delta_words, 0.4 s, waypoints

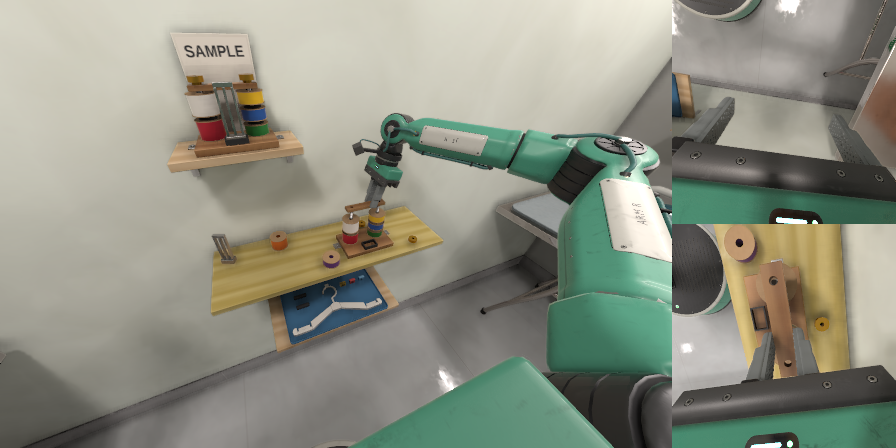R 107 364 569, -24 96 -10, -37 1 93, 22. L -519 336 45, 0 100 0, -93 0 -36, 110. Base. Head -21 38. Camera 511, 0 62 78, 100 0 0

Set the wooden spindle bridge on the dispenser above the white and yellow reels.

R down 10 near 1 close 4 L right 0 tipaway 0 B500500500 E500500
